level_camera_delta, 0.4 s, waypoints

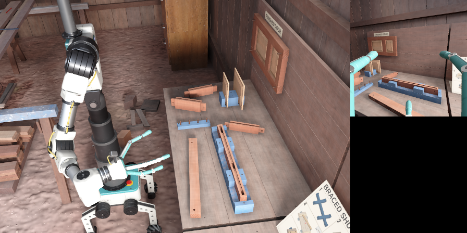R -113 889 913, 88 -1 47, 41 51 -75, 163, tips 0 -88 200, 76 44 200, -76 44 200. Base. Camera 1972, -3 62 79, 100 5 0

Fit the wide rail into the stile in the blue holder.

R523492516565499504466t500518500i485491500m515491500
